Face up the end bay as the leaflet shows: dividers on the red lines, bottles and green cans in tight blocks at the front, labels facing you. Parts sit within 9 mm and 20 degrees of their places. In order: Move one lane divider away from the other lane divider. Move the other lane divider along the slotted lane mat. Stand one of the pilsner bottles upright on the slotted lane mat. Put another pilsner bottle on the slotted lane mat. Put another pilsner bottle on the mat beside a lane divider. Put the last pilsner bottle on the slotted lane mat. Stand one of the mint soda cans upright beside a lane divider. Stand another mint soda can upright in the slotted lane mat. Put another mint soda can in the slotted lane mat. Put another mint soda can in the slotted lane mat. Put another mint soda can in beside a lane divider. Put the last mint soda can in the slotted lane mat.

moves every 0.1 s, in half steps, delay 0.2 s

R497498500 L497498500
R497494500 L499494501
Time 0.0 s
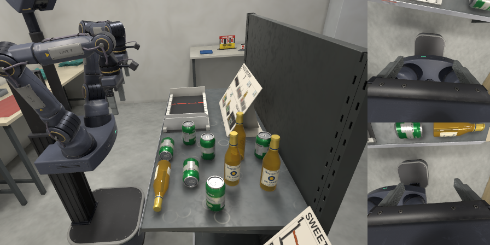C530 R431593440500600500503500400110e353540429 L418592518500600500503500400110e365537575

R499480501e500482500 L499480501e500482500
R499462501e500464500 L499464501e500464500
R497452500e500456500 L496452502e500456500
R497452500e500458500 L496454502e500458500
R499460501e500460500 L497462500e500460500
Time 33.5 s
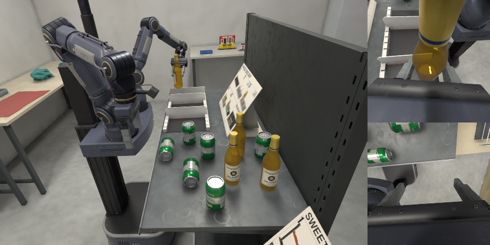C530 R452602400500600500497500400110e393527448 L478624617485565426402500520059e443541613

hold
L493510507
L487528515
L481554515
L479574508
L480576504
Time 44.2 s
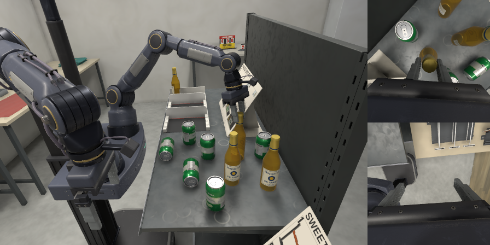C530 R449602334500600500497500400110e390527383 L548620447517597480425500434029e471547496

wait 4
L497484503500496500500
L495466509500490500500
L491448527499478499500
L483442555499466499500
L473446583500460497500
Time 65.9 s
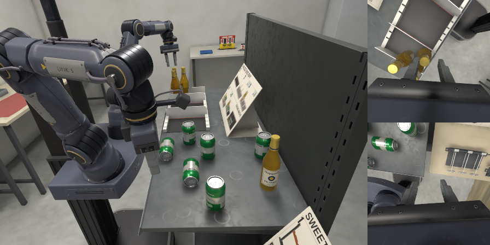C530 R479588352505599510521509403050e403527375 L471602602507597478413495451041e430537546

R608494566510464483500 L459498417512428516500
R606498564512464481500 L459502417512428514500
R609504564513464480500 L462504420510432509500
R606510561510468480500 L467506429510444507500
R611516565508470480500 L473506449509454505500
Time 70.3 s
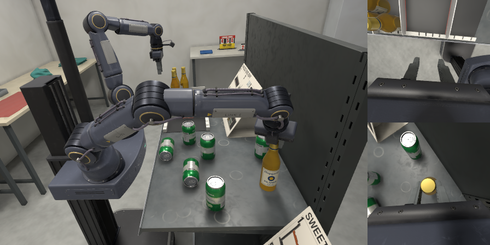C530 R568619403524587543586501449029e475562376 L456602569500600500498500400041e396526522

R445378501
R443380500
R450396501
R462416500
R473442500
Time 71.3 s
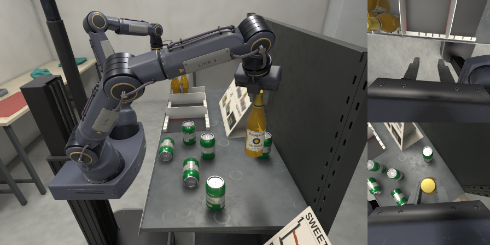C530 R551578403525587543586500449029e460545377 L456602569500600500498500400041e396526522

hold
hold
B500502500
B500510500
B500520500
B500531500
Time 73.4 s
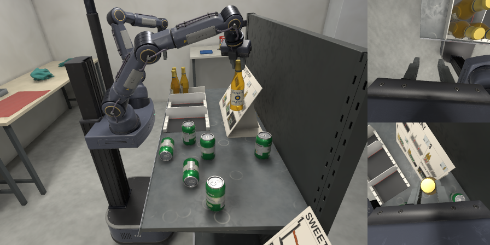C530 R553577487525587543586500450029e462544460 L458602652500600500498500400041e397526604

hold
hold
hold
hold
hold
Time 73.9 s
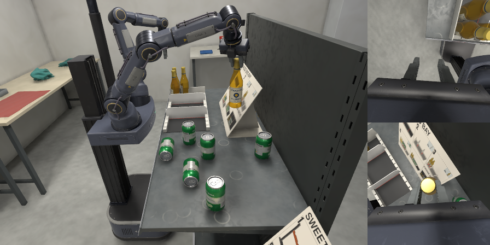C530 R553577492525587543587500450029e462544466 L457602658500600500498500400041e397526610

hold
hold
R487498518500506500500
R476502541500512500500
R462504566500520500500
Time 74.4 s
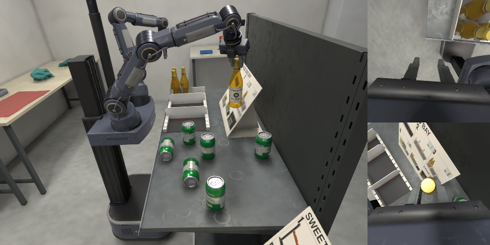C530 R553577493525587543587500450029e462544466 L457602658500600500498500400041e397526610

R454508580500526500500
R448510593501530501500
R445512599501536501500
R444512603500540500500
R445512599500544500500
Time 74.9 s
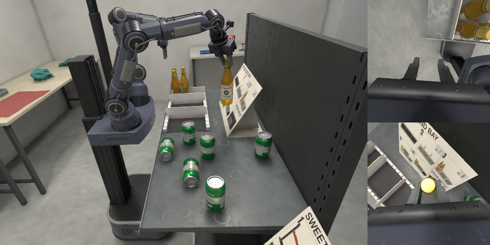C530 R543580511533587537575500433029e448534469 L457602658500600500498500400041e397526610

R445512599501546501500
R447510597501548501500
R448512596501550501500
R445512596503550500500
R445512596503548500500
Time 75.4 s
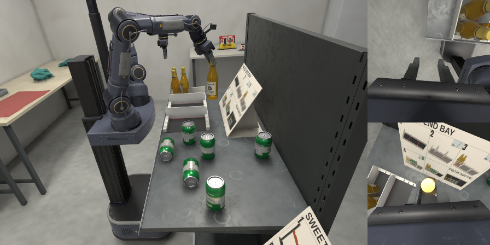C530 R529584538545587520541499409029e439528481 L457602658500600500498500400041e397526610

R444512600501548501500
R447512597500544500500
R445514599501542499500
R444512598501540499500
R444512598501534499500
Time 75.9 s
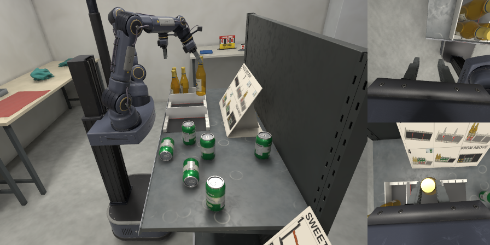C530 R515589566549587498497499400029e438528505 L457602658500600500498500400041e397526610

R444512598501530499500
R445512596501528499500
R449512592501524499500
R460510574500518497500
R470506551501512499500
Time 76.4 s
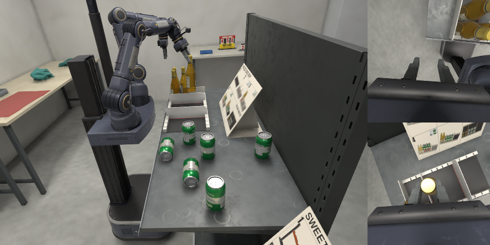C530 R500593593546587483465500406029e436539534 L457602658500600500498500400041e397526610

R482500529501506499500
R492496512
R496496502
hold
hold
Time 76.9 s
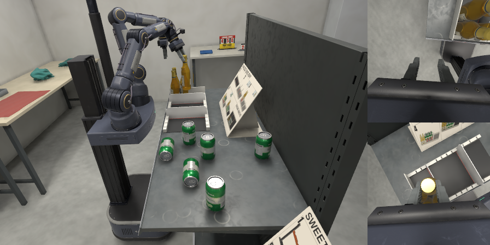C530 R494596606544587479456500410029e435549547 L457602658500600500498500400041e397526610

R491518498
R486542498499502499500
R481562497
R480572498
R481566497
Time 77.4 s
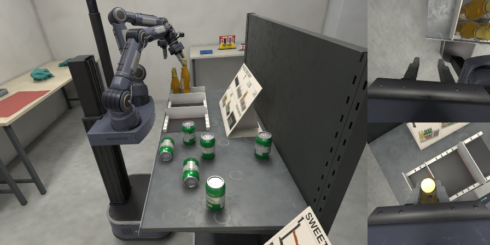C530 R492602606545587478456500410029e435549547 L457602658500600500498500400041e397526610

R484556497
R490538496
R493524496
R497508497
R497502497
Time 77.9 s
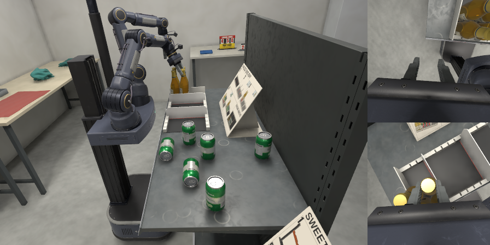C530 R489618606545587478455500410029e433549548 L457602658500600500498500400041e397526610

hold
hold
R500504497500500503512
hold
R500504497500500500500
hold
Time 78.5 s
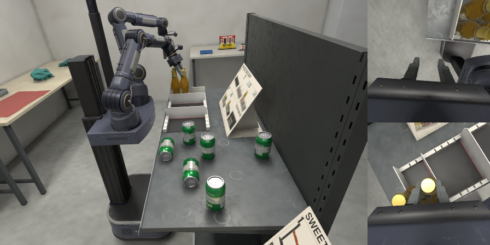C530 R489619606544587478455500410029e433549549 L457602658500600500498500400041e397526610

R497500497
hold
hold
hold
R499474499
R499448499
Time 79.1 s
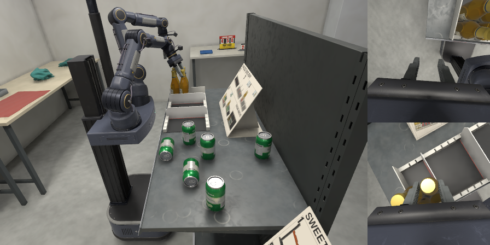C530 R489620606545587478456500410041e433550549 L457602658500600500498500400041e397526610

R499434499
R498438496
R499456483506502500500
R500476467513504498500
R503492438517506499500
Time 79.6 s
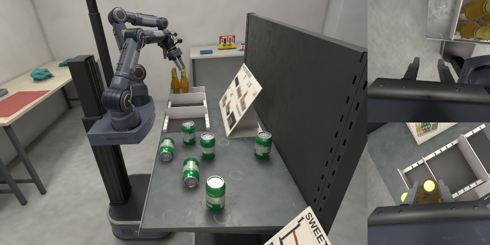C530 R489608606545587478456500410041e433548547 L457602658500600500498500400041e397526610

R503502408518506501500
R505510388520508499500
R503514378520508499500
R502516372518508501500
R502518372517506502540
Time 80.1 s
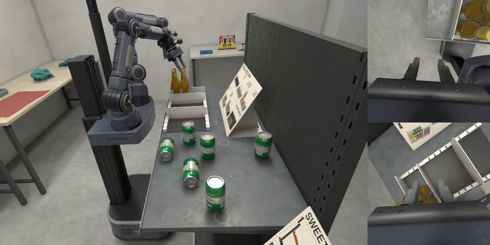C530 R490606587545589489451514414041e430533527 L457602658500600500498500400041e397526610

R503518375517508502540
R502518372520508502540
R503518375520508502540
R504520374519508503528
R503522375520508505500
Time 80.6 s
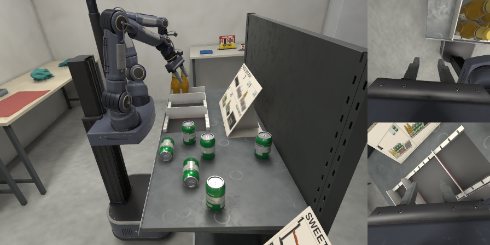C530 R492611553544590503445529422056e424524495 L457602658500600500498500400041e397526610

R503520375523510505500
R503520375523510505500
R503522375524510506500
R501522377526510507500
R503520378527510509500
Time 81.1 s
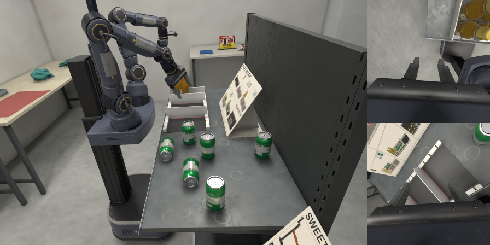C530 R493617520541589518438542434084e415526468 L457602658500600500498500400041e398526610

R503522378529510510500
R503524381532512513500
R501524382535514515500
R502524385540514518500
R502526385549516523500
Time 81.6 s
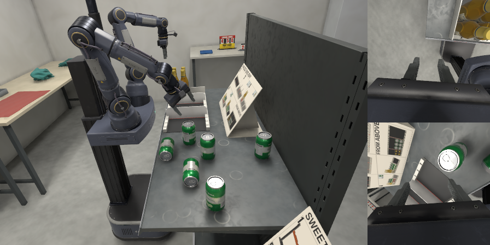C530 R494623486536585538427551454084e409528461 L457602658500600500498500400041e397526610

R502528385552516529500
R499532383550514532500
R497534387545510530500
R496534386538508526500
R497534387527506521500
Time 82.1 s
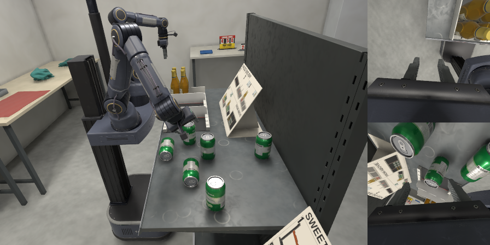C530 R494630454525569568411544488084e447536462 L457602658500600500498500400041e397526610

R499528397518502516500
R501524412512500511500e502582421
R501516439507500507500e481554437
R501508463503502503500e480530460
R502502486e489512482
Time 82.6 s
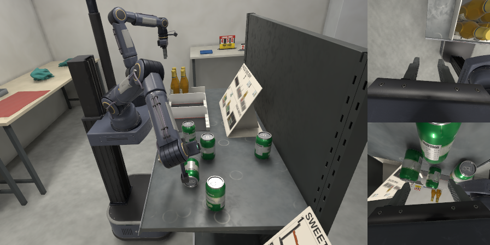C530 R494639425517555582404529500084e462564439 L457602658500600500498500400041e397526610

hold
R500498503500500500500
hold
R499502501
R500520503
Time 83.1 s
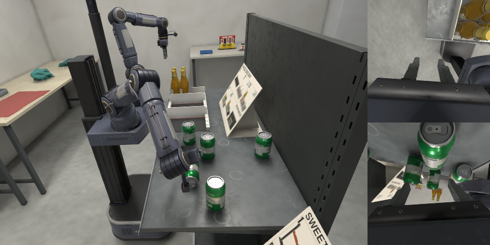C530 R494640420516554583404527502084e459568433 L457602658500600500498500400041e397526610

R500542503500502500500
R500560503
R499568501
R497564500
R497550500499500499460
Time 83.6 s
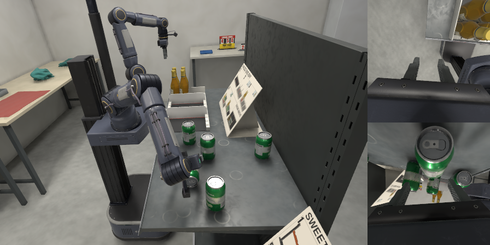C530 R495648420517553583404527502084e461573432 L457602658500600500498500400041e397526610

R499534501499500499460
R499518501500500500460
R497506500
hold
R499498501500500500460
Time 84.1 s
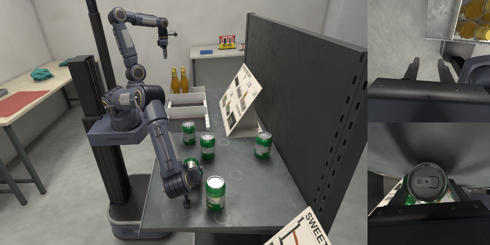C530 R495661420517553583404527502083e463581429 L457602658500600500498500400041e397526610

R499498501499500501490
R499498501500500500490
R499498501500500500490
hold
hold
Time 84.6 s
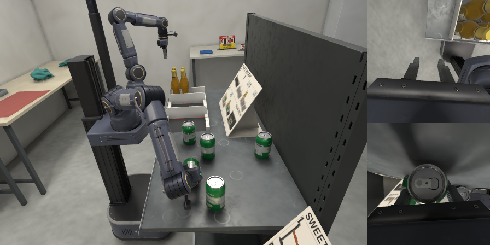C530 R495661420517553583404527502065e463582429 L457602658500600500498500400041e397526610

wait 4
R497498503
R497498506
hold
hold
hold
R497480503497500500500
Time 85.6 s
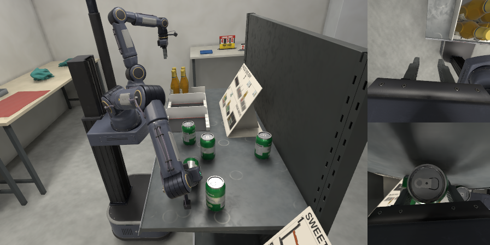C530 R495661421517553583404527503065e463581429 L457602658500600500498500400041e397526610

R493464510493502499500
R483452528487502496500
R471452550483502498500
R458450573476502500500e475382572
R451448590473500500500
